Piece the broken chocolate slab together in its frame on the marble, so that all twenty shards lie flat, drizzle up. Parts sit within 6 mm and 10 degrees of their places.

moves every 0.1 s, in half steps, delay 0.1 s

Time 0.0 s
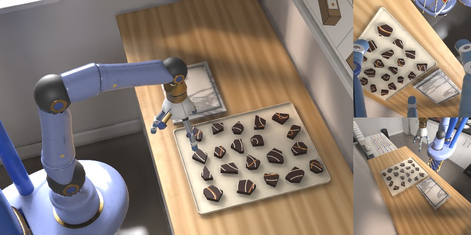C550 R474830514500600500451500587142t500418647i571541647m429541647e401749482

hold
R500494500
R500480500e500482500
R500464500e500464500
R500456500e500456500
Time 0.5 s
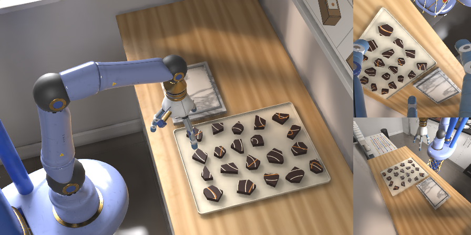C550 R474827514500600500451500587142t500418647i571541647m429541647e401748482

R500456500e500458500
R500464500e502460501
R500480500e502472501
hold
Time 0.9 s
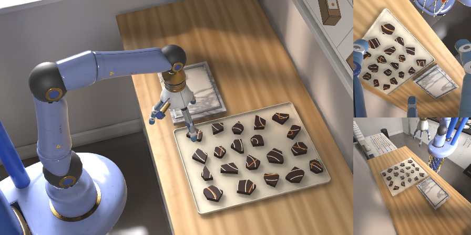C550 R474818514500600500451500587142t500418647i571541647m429541647e401739482

hold
hold
hold
hold
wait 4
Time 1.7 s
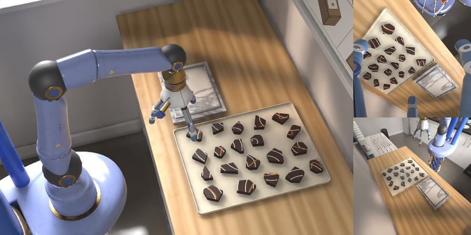C550 R474818514500600500451500587142t500418647i571541647m429541647e401737482

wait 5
B503502496
B511506485
B521511471
B529515460
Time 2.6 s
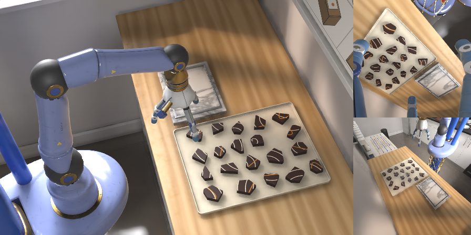C550 R477818514500600500454500589142t500418647i571541647m429541647e403737483

B534517453
B536518451
B534517454
B528515461
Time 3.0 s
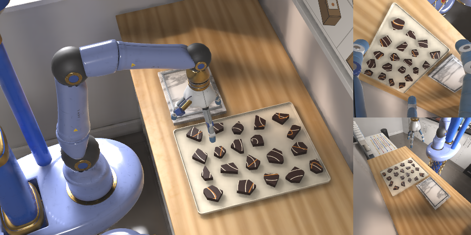C550 R492818513500600500467500594142t500418647i571541647m429541647e413737493

R498498498 B519510473
B509505488
hold
hold
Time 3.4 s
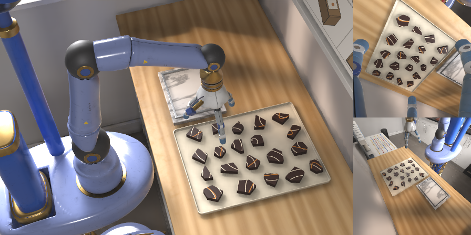C550 R499818512500600500473500596142t500418647i571541647m429541647e421737498

hold
hold
hold
E501501
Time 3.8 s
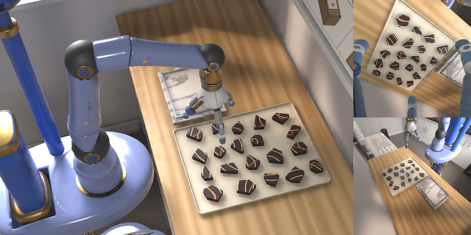C550 R499818512500600500473500596142t500418647i571541647m429541647e421737498

E515510
E537524
E555536
E555536
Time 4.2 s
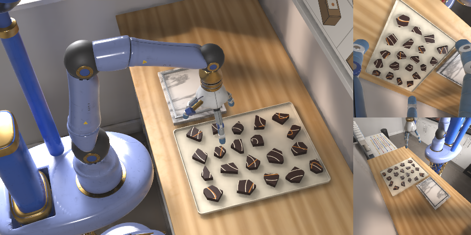C550 R499818512500600500473500596142t500418647i571541647m429541647e420737498

E537525
hold
hold
hold
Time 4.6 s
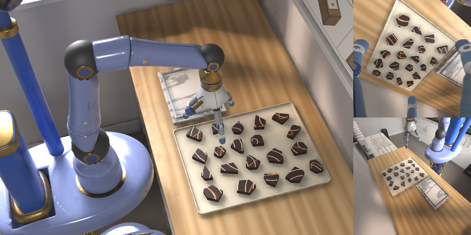C550 R499818512500600500473500596142t500418647i571541647m429541647e420737498

hold
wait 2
R505510504499506504500
R511526510497512508500
R523550519495522513500
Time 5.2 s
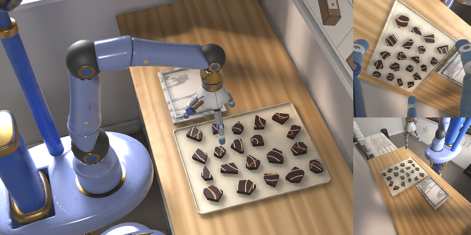C550 R499820513498600499476500597142t500418647i571541647m429541647e422738498

R531568526494532517500
R537576528491536520500
R536578529489536519500
R534578529487536519500
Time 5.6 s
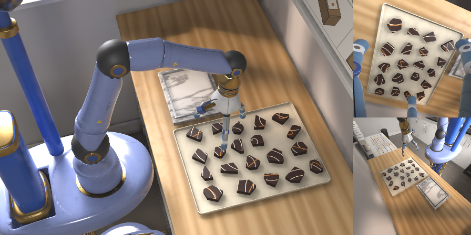C550 R506835518483599495500505600142t500418647i571541647m429541647e439743502

R533574528486534516500
R527556520490524511500
R515534512494514506500
R505514504497508501500
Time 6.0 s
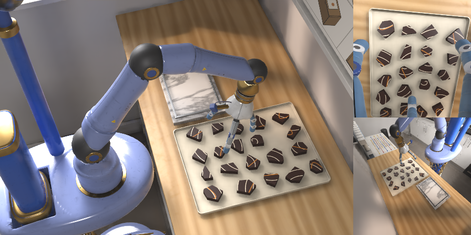C550 R512849524471595491520515597142t500418647i571541647m429541647e458754509

hold
hold
hold
hold
hold
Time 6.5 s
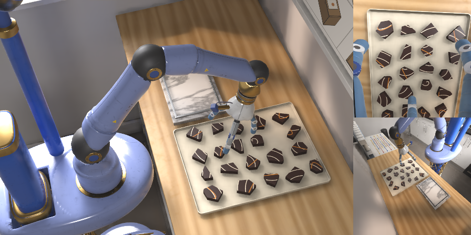C550 R512850524470595491522516596142t500418647i571541647m429541647e460755510

R502498501
hold
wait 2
R487492502501502498500t500502500i499499500m501499500
R471484505501504496500t500504501i494497502m506497502
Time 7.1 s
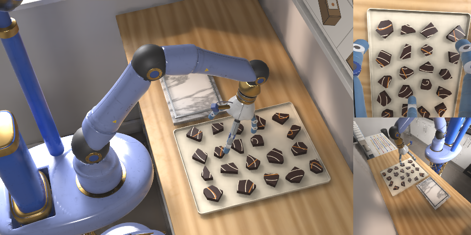C550 R512849524471595491522515596142t500418647i571541647m429541647e460755510

R448482510501508490500t500502500i499499500m502499500
R428486513503514486500t500502501i498499501m503499501
R416490516503516486500t500506501i492496502m507496502
R421492515503514486500t500500499i500500499m499500500
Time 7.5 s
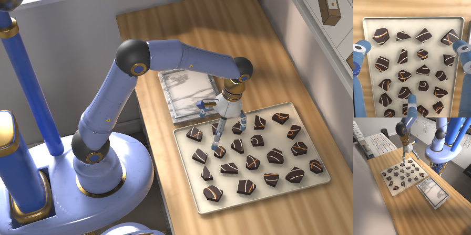C550 R502847526477597495529512595141t500421647i568539648m433539648e448747508

R444496510503510491500t500504500i495497501m505497501
R464498507502506494500t500497499i504502498m496502498
R484500503
hold
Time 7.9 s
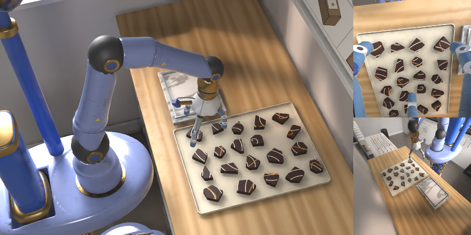C550 R489846528485599498538507592133t500425647i564537648m436537649e433741505

hold
hold
hold
R514502503t500507500i496497500m504498500
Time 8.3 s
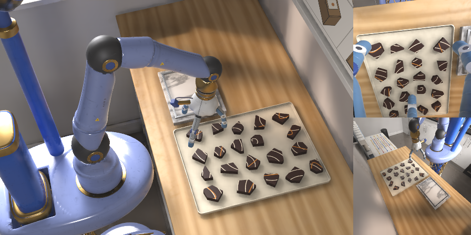C550 R488846528485599498538508592140t500422647i567539647m432539647e433741505

R532506507t500513500i491495500m509495500
R561512515500498500500t500512500i490494500m510494500
R584516521500496500500t500508500i491495500m509495500
R594520522500494500500t500504500i497498500m503498500
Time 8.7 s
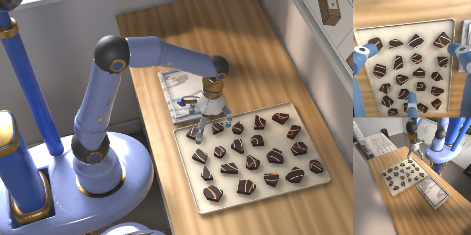C550 R495847530485599498537508592120t500433647i559534647m441534647e440743507

R596520523500494500500t500504500i496498500m503498500
R596518523500496500500m503498500
R596520523501496498500t500500499
R596520523501494498500t500501500
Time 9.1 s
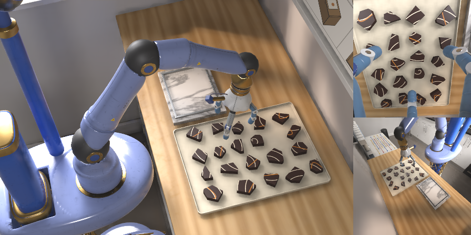C550 R516851536483599497534509594108t500439647i554531647m445531647e458754513

R595520524501494498500i495497500m504498500
R595520524501494498500t500501500i499500500m501500500
R593518524t500503500i496498500m504498500
R568514517501496498500t500500499i502501500m499500500
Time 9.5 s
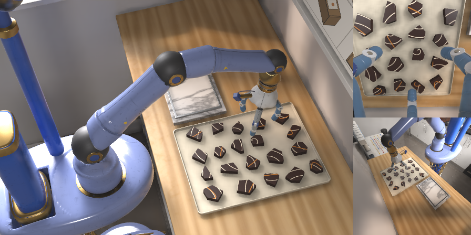C550 R537855541483598496530509595103t500439647i551529647m449530647e474772517

R541510510t500499500
R520504505t500499500
hold
hold
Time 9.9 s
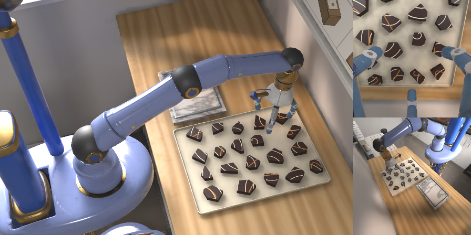C550 R547858544483598496528509596104t500439646i552530647m448530647e482786520

hold
R505504504501494498500t500507500i496498500m504498500
R512514508504486495500t500512500i491495500m509495500
R523528514508474490500t500512500i490494500m510495500
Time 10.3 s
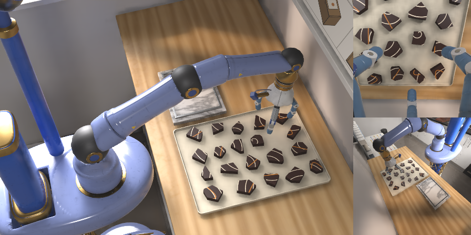C550 R548858544484599496526508596103t500441647i552530647m448529647e482786520

R532538517509462486500i490494500m510495500
R537544521508456484500i490494496m510494496
R538544524508456484500t500503500i490494492m510494492
R538544524506456483500t500508494i490494488m510494488
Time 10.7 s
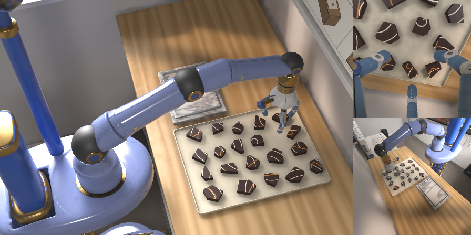C550 R555866548493600499501501600076t500453647i539523646m461523646e483790520

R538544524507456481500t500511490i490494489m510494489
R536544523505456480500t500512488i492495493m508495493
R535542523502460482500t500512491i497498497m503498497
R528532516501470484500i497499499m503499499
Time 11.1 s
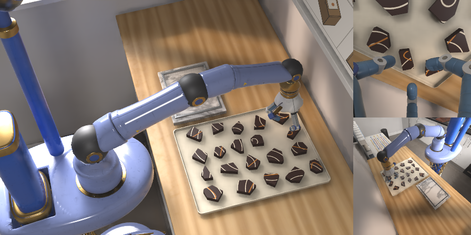C550 R563876553505600503468498595048t500465637i526515633m474515633e485797521

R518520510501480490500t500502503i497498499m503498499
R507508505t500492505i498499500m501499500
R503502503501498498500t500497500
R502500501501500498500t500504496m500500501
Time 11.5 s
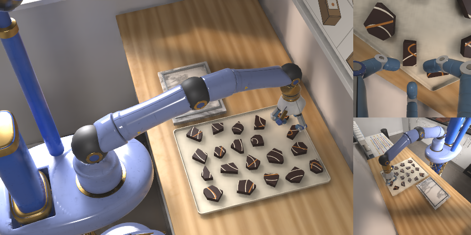C550 R567881556512599506453501588040t500469636i523513632m477513632e486801522

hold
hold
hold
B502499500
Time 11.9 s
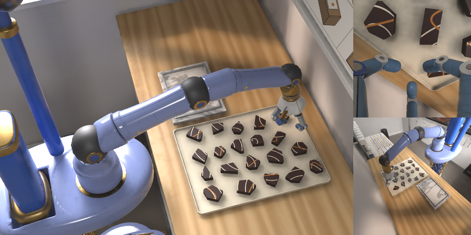C550 R568881556513599506453501588038t500473633i523513632m476513633e486800522

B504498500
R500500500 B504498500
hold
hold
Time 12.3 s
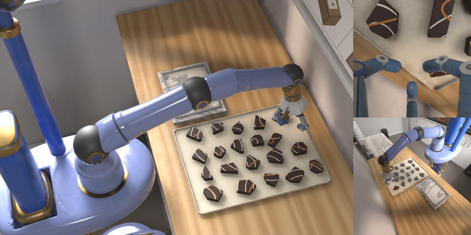C550 R569881556513599506453501588038t500473633i523513632m477513633e488800522

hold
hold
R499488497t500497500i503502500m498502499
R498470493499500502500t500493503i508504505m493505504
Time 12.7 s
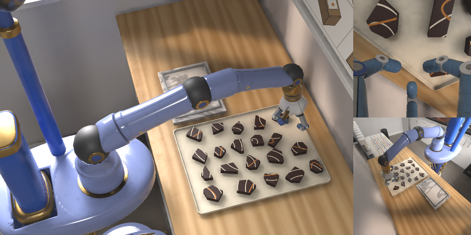C550 R569881556513599506453501588038t500473633i523513632m477513633e488800522

R496444488496500505500t500490507i509505507m491505507
R495428484495500507500i507504506
R494440485m496502503
R495462490499500504500
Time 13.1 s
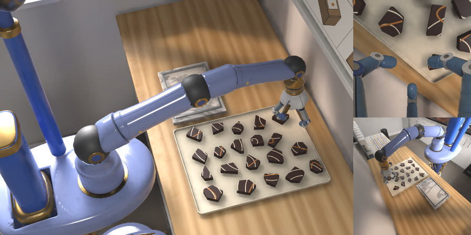C550 R568870553510599504453501588057t500463639i532518639m468518639e487797521

R498480495t500498501
Rt500499500
Rt500500499
Rt500501499
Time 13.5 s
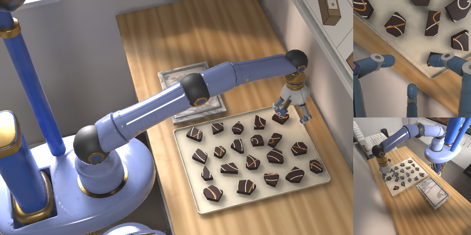C550 R568865552508600503453501588060t500461640i533519639m467519640e487795520

hold
hold
R492508497499500502500t500504496i495497493m505497493
R484520497499502504500t500510493i491495493m509495493
R469540491498502506500t500505499i497499500m503498500
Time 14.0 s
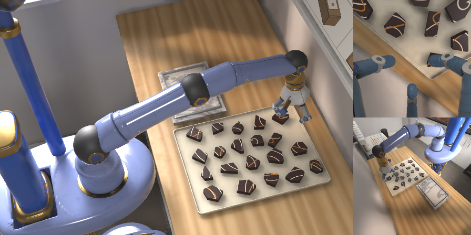C550 R567865552508600503453501588057t500463638i532518638m468518638e487795520

R456556487498502506500t500497501i500500498m500500498
R450560487497502508500t500500498i498499498m502499498
R451556487497502508500t500501496i498499497m502499497
R463544491498502506500t500503497i497498499m503499499
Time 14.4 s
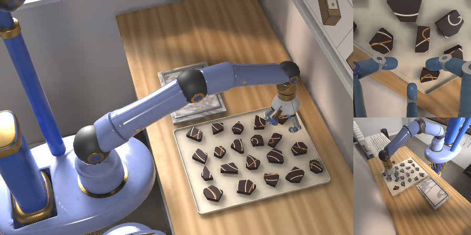C550 R558877549503600501454500589048t500467636i527516633m473515634e485789519

R479526495501502504500t500502499m502499500
R490510499t500503500i498499500m502499500
R496502499499500502500
Rt500502500
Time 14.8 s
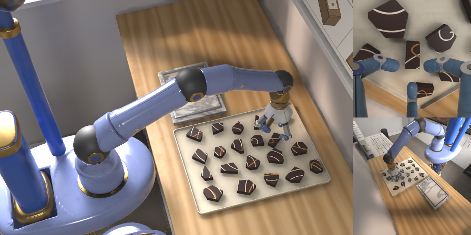C550 R553883548500600501456499590041t500470632i524514632m476514633e484787518

R500500500
Rt500501500
hold
R500508500
R502522501
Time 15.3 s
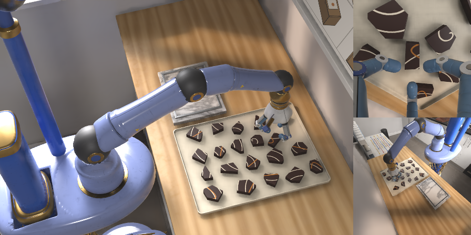C550 R553883548500600500456500590039t500473633i524514633m476514633e484788518

R502530501
R499528502
R497522501
R500516500
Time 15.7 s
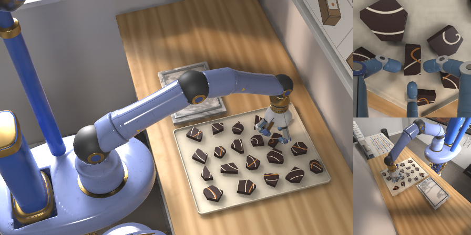C550 R553889548500600500456500590039t500473633i524514633m476514633e486791519

R501510498
hold
hold
hold
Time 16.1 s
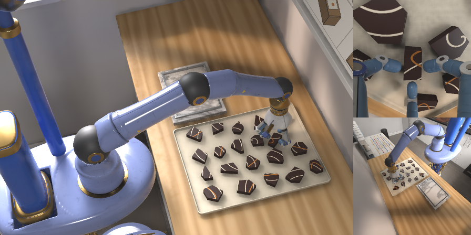C550 R553891548500600500456500590039t500473633i524514633m476514633e486792519

Rt500505500i496498500m504497500
hold
Ri496497500m504497500
Rt500503500i496497500m505498500
Rt500498500i499499500m501500500
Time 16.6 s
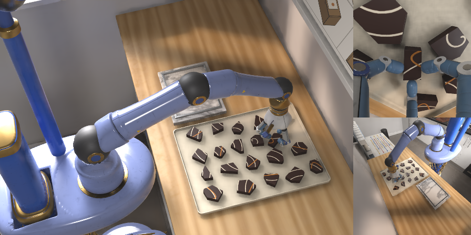C550 R553891548500600500456500590030t500477633i520512633m480511633e486792519

Rt500501498i496497497m504498497
Rt500504497i493496495m506496496
Rt500504498i494497496m505497497
R500496500t500504498
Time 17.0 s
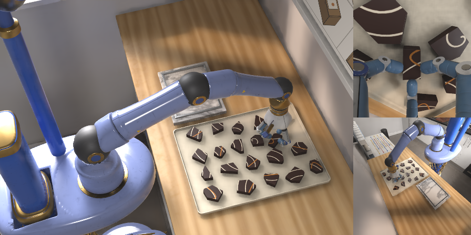C550 R553891548500600500456500590029t500476632i519511632m482510632e486792519

R500488500i495495497
R500476500i496495497m503499498
R500466500
R494462506500496500500
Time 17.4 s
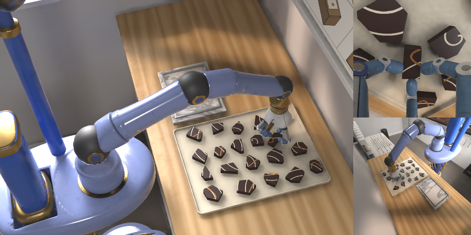C550 R553889548500600500456500590027t500476633i518512632m483509631e486791518

R481468517500490500500
R462474536500480500500
R435480558500470500500i496494497m502499499
R420484572500462500500
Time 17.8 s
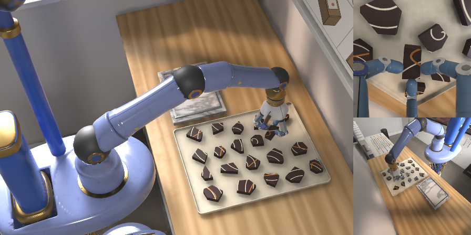C550 R548882552500600500448500586027t500476633i519512632m483509631e482784519

R416490577499458502500t500505497m503499499
R418496578499458502500i496493497
R417498575499460502500t500506496i495493496
R416498577500460500500
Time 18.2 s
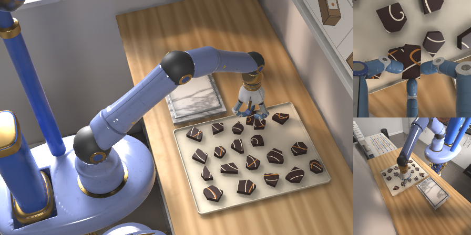C550 R530880568500600500425500566027t500476633i519512632m484509631e475775525

R417500575500460500500
R417502575499460502500
R417504575499460502500
R431504565499464502500
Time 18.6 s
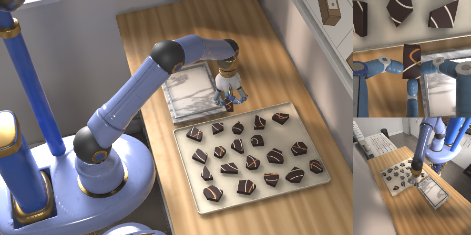C550 R511880585500600500408500540027t500476632i519511632m484510631e468772532

R453504543501476503500
R475502523502488501500
R489500509
hold
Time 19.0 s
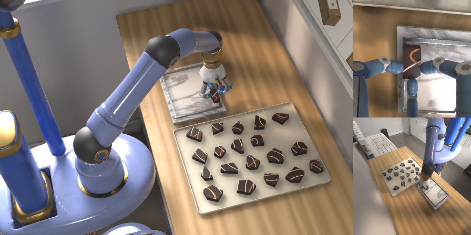C550 R500881595500600500402500521027t500476632i519511632m484510631e465772537

Ri495492495m502499499
R503500499
hold
R500500500t500507496m501498499
